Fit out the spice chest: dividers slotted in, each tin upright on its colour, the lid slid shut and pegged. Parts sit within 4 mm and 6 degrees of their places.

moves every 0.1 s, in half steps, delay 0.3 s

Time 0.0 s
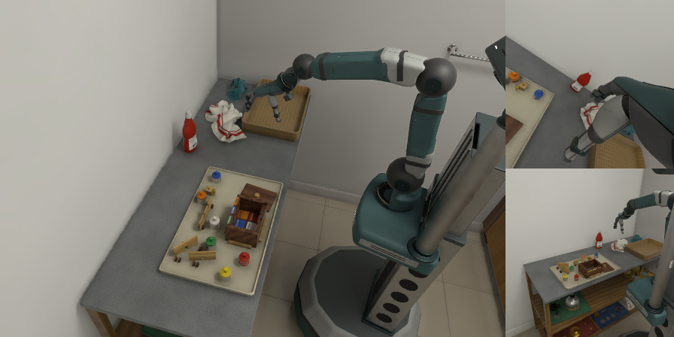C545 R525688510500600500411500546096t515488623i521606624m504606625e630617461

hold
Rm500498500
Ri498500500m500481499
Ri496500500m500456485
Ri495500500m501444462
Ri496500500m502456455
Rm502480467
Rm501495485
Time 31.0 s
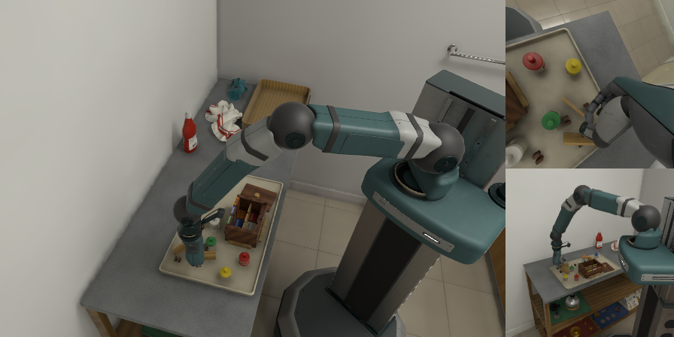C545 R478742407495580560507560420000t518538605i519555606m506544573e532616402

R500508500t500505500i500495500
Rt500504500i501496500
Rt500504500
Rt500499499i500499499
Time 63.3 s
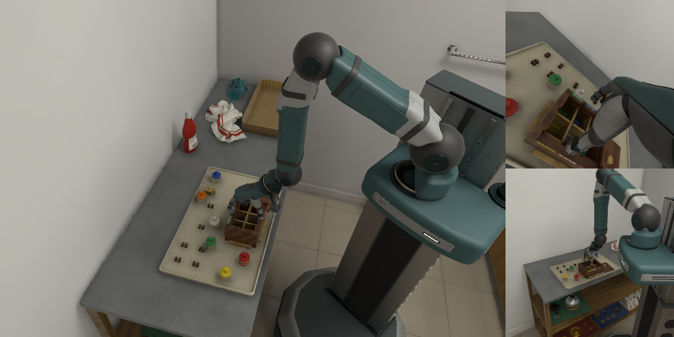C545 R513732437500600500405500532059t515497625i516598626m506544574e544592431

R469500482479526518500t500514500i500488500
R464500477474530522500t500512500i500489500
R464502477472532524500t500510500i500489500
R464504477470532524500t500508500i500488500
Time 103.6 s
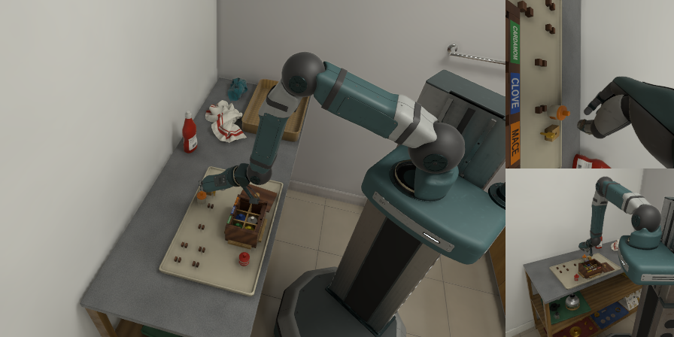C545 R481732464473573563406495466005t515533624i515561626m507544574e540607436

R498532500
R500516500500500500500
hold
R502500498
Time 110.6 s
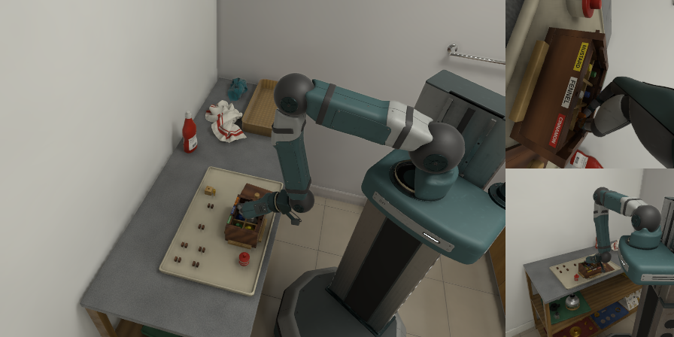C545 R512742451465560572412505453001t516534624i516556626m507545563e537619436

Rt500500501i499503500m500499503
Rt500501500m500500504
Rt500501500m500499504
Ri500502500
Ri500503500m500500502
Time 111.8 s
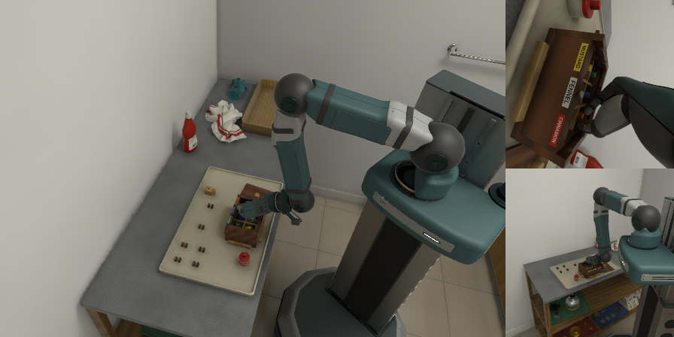C545 R513742451465560572412505453005t516532624i516560625m507544569e537619436

R505460490500498500500
R503452488500498500500i499501500
R500462476496496498500
R499478458490494495500
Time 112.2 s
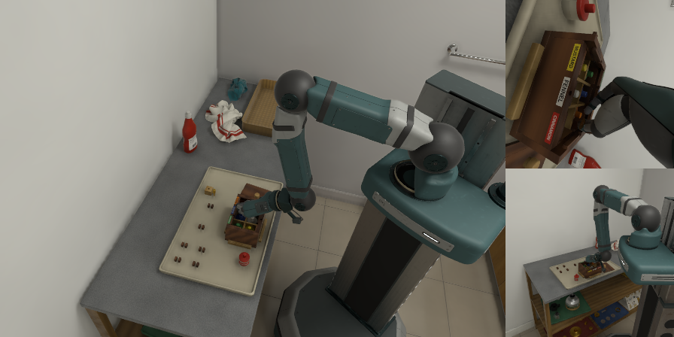C545 R513738450465560572412505453006t516533624i516562626m506544571e537616435

R503490430485492491500i499499499
R503494406481488487500m500500501
R502496388477486482500i500499500m500500502
R503498382477484480500
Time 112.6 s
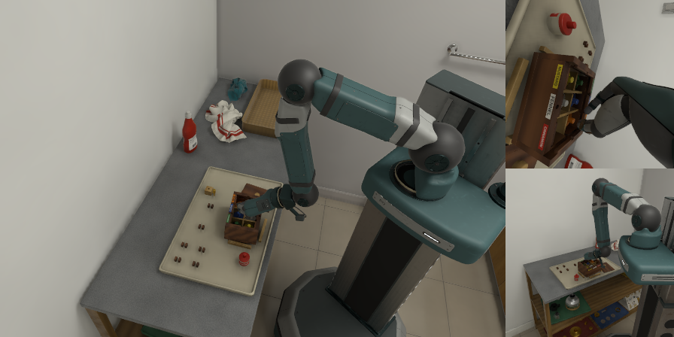C545 R514732443465565568414506449006t516533624i515563626m506544571e538608431

R502498386481486481500m500500502
R501498400483488481500
R502506422487490485500
R500514446493494489500
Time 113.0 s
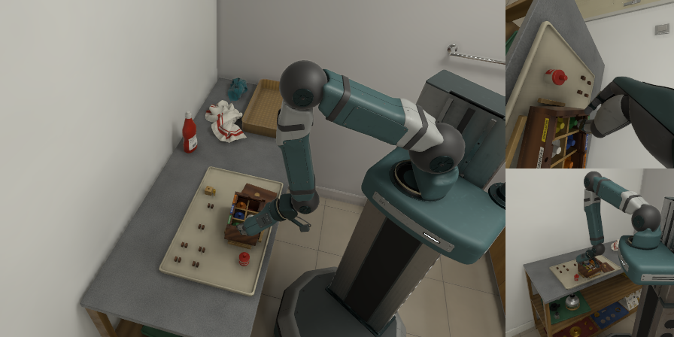C545 R514732420467578553421508440005t516533624i515562626m506544573e537600416

R500526472
R499532488
R500524496
R500508498500500500500
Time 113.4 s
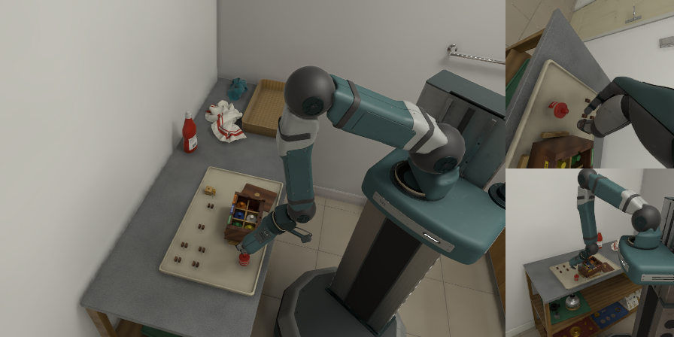C545 R515734406472585546425511434005t516533624i515562626m506544574e538596404

hold
hold
R498510500t500496500i500503500
R498520502
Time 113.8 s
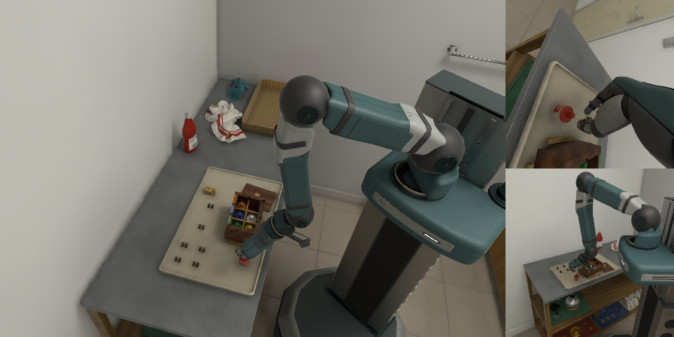C545 R515738406472585545425511434005t516533624i515562626m506544574e536601403

R498528502
R498530502
R500526500t500499500
R500516500
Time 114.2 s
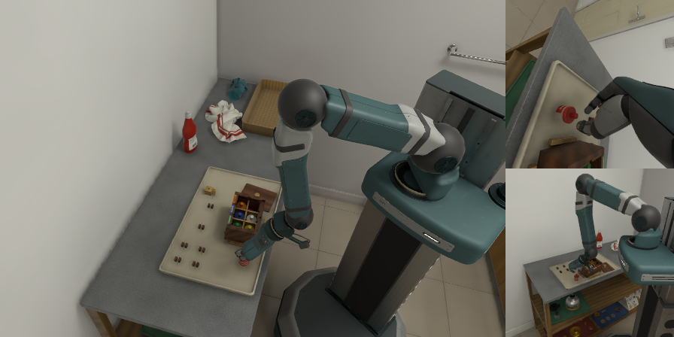C545 R515741406472585545425511434009t515530624i515564626m506544574e536603403

hold
R500502500
hold
hold
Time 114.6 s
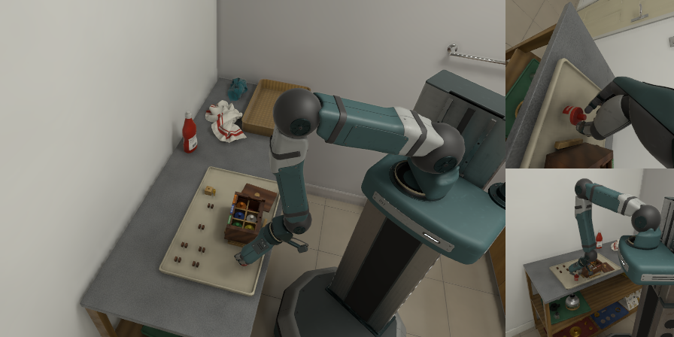C545 R514745406472585545425511434011t515529624i515564626m506544574e534608403

Rt500505500i500494500
hold
Ri501494500
Rt500504500i501493500
Rt500504500i501494500
Rt500504500i500498499
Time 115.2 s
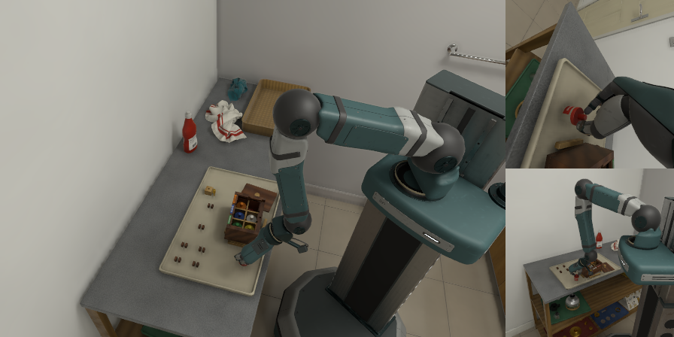C545 R514745406472585545425511434006t515531624i515561626m506544574e534608403

Rt500503499i501495498
Rt500507497i501491496m500500498
Rt501511496i502486495m500500497
hold
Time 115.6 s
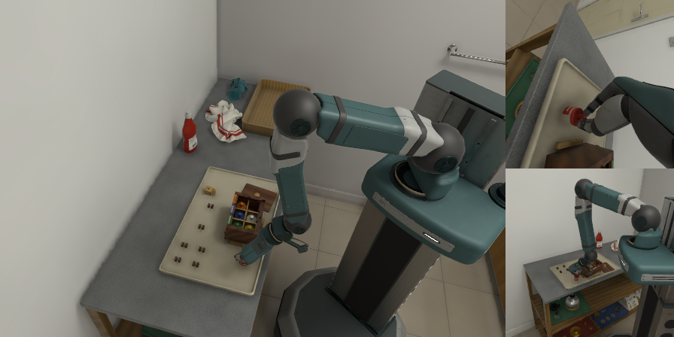C545 R514745406472585545425511434002t515534625i516557627m506544574e534608403

Ri502488496m500500497
Rt501512496m500500497
Rm500500497
hold
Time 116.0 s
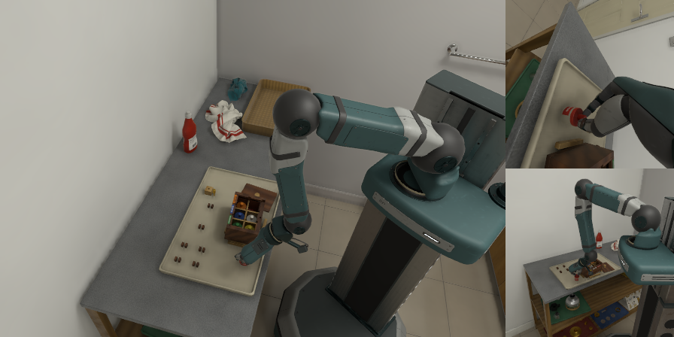C545 R514745406472585545425511434000t515534624i516555625m506544572e534609403

Rm500500497
hold
R500498500
R500488500m500500497
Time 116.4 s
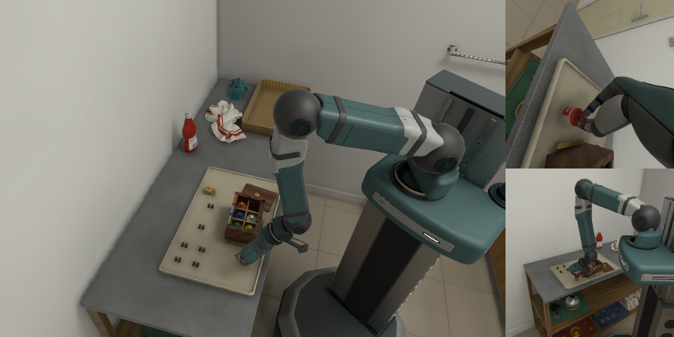C545 R514745406472585545425511434000t515535624i516555626m506544568e534608403

R500474500
R500452502
R500436502500502500500t501511497m500501498
R501422510500504500500
R504418522500506500500
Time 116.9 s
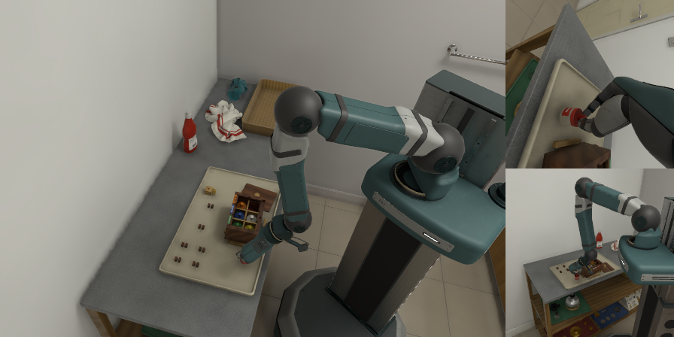C545 R514743406472585545425511434000t515535624i516556626m506544565e535606403

R508440549500514500500
R515468575500522500500
R518488606500530500500
R521496624500536500500
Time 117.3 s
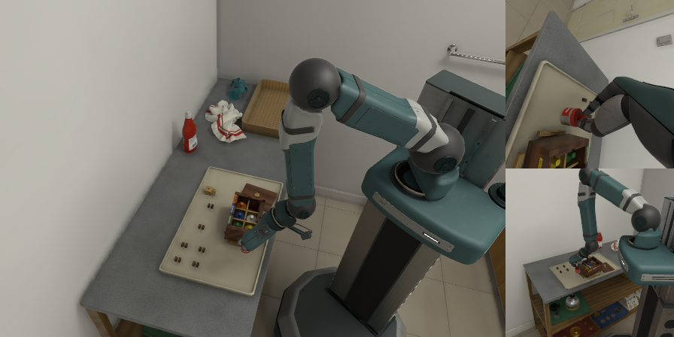C545 R515728408473585546424511436001t515535624i516556626m506545563e541590405

R523500628500536500500
R521500620502534500500
R517500595502526500500
R513502569502518500500
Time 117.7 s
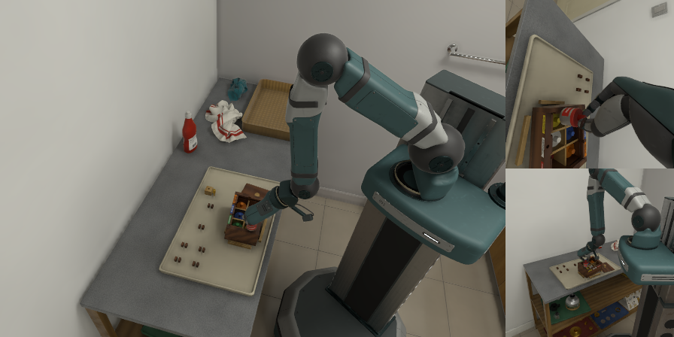C545 R519723427483585550412510453001t515535624i516556626m506545563e545586419

R507506539502510500500
R503508516
hold
hold
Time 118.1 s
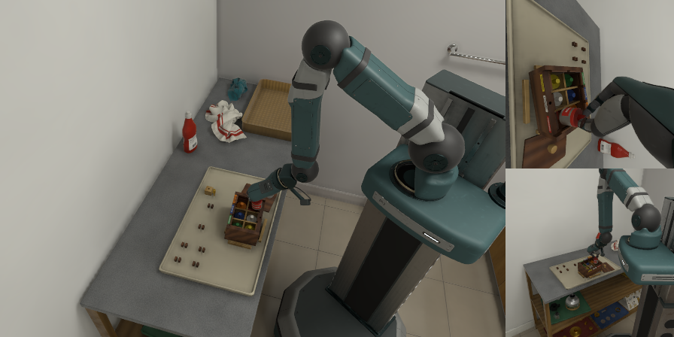C545 R522724447493585552405510470001t515535624i516556626m506545563e548586433

hold
R498504500
R496510500
R496520500
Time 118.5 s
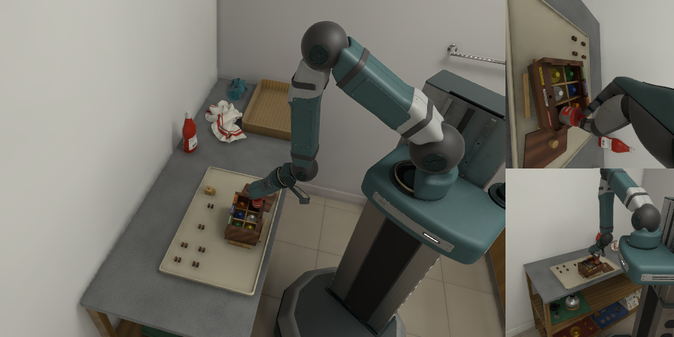C545 R523725449494585553405510472001t515535624i516556626m506545563e548587434

R496532502
R498548500
R504566498
R508566501
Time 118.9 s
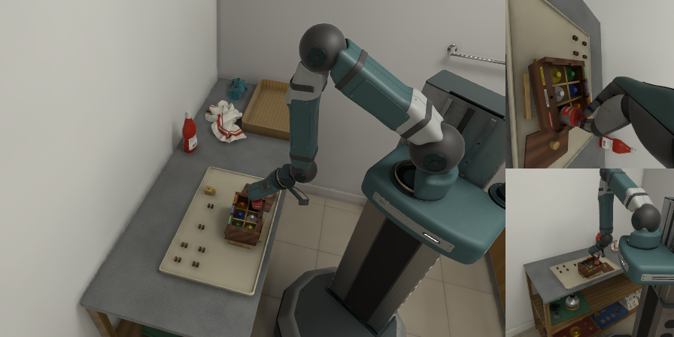C545 R522727449493585553405510472001t515535624i516556626m506545563e547589435

R508548497
R515538493
R515534493t515499502i503484494
R514532495
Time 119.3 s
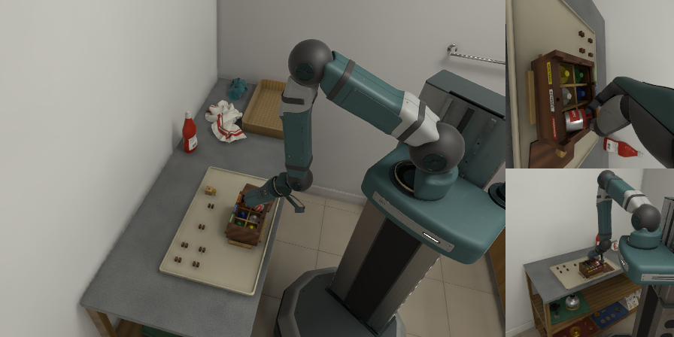C545 R520736450492584553405509472000t504545620i516560627m506545563e543599436

hold
hold
hold
R498500500500500500500
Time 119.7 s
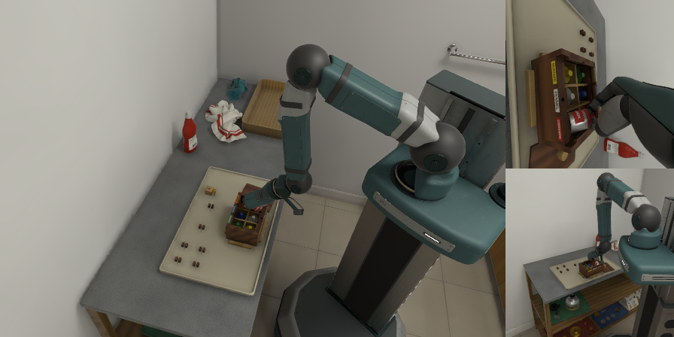C545 R519737450491584554404508472000t501546618i516557626m506545563e542601437

hold
hold
Rt511502501i501491497
R506504498
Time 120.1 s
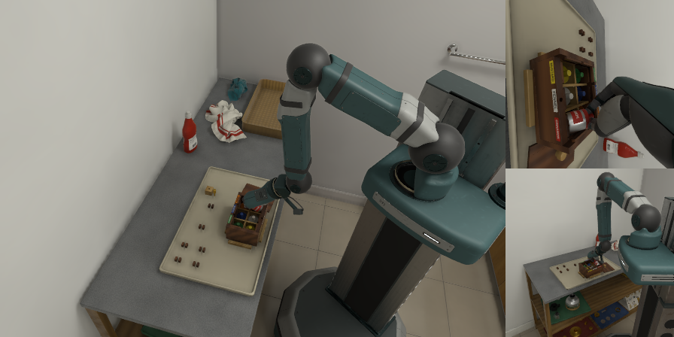C545 R519737450490584554404507472000t504543620i517555625m506545563e542601437

hold
R500500500500500500500
hold
hold
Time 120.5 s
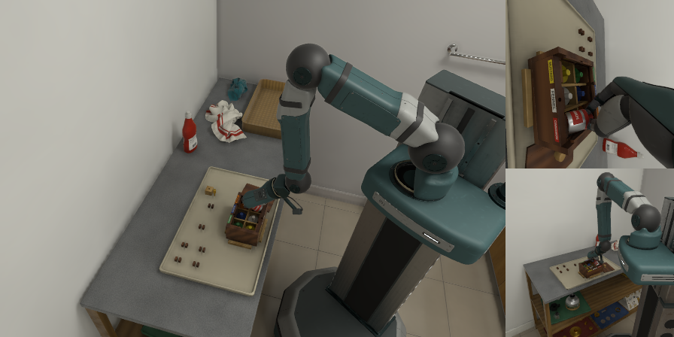C545 R519737450490584554404508471000t504542620i517554625m506545563e542601437

hold
R500500500
Rt511505499i500492497
hold
hold
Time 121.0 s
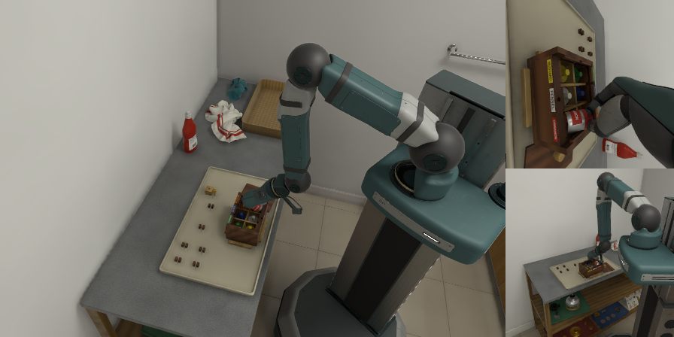C545 R518737450490584554405508471000t503540621i517554625m506545563e542601437

hold
R508510497498500498500t506503500i501496499
R521528491496502494500t500500501i500501500
R525534490496502494500t501497501i500502500
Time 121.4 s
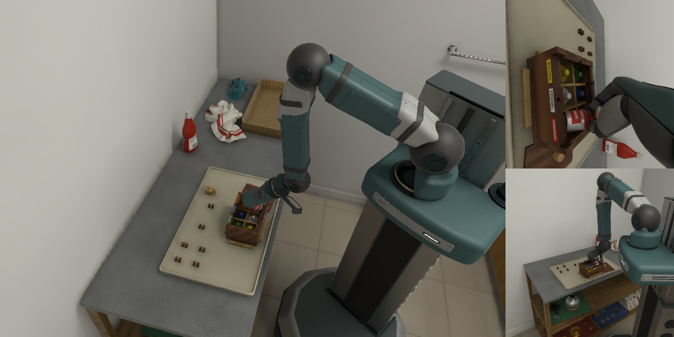C545 R518737450490584554405508471000t503539621i516554625m506545563e542600436

R523530494t503493502i500503500
Rt505490503i500500499
Rt506488504
R515522493t507485505
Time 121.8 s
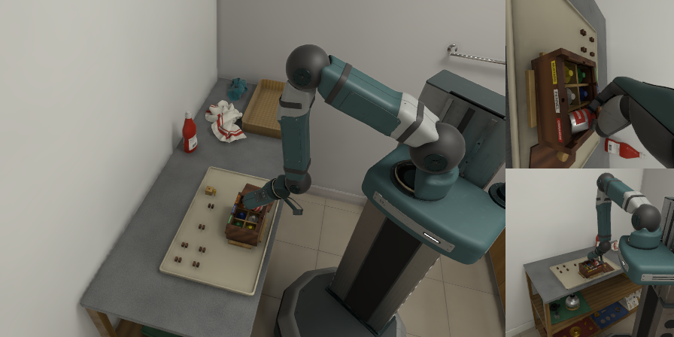C545 R519738450492584553405509472000t498545618i516558626m506545563e542602437

Rt509483507
Rt510481508i500498500
Rt512479508
Rt514478508i500497500
Rt516476508
Rt518475508
